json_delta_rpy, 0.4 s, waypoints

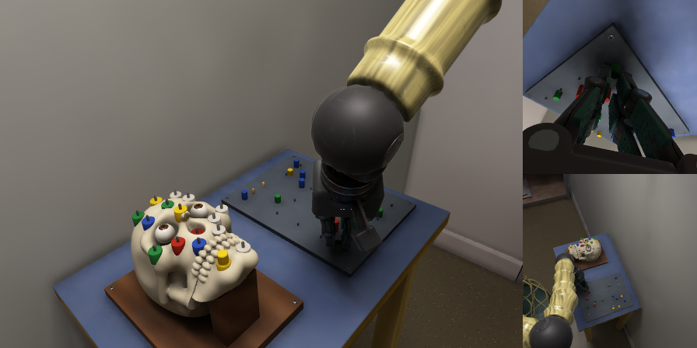R 536 -78 40, 31 -29 -91, 67 75 0, 10. Camera 240 244 414, 71 -46 -54, -57 -82 -5

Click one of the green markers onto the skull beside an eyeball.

{"arm": {"position": {"x": 12.5, "y": 90.6, "z": 111.3}, "rotation": {"roll": 0.1, "pitch": 0.0, "yaw": 2.4}, "grip": 0.00}}
